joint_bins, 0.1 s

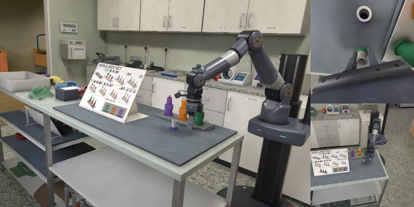R joints 25 51 66 0 62 41, 560 -231 49, 0 0 -100, -91 -42 0, 32. Torso joints 499. Base. Camera 1486 324 421, -74 -63 -25, -66 75 6

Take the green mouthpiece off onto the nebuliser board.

128 130 129 128 125 128 51 128 128 128 128
